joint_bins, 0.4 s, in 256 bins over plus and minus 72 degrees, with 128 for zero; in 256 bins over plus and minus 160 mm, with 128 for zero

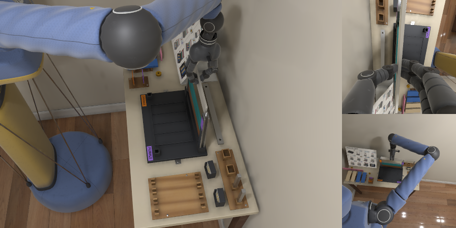R joints 113 42 -123 104 -72 17 -27, 747 -299 1165, -8 1 -100, -99 8 8, 1, tips 0 -12 176, 15 12 178, -15 12 178. Torso joints 900. Base. Camera 455 -1075 2066, 13 57 -81, 97 -22 0

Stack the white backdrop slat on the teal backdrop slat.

124 128 128 127 130 125 128 0 128 128 128 128 128 128 128 128 128 128 128 128 128
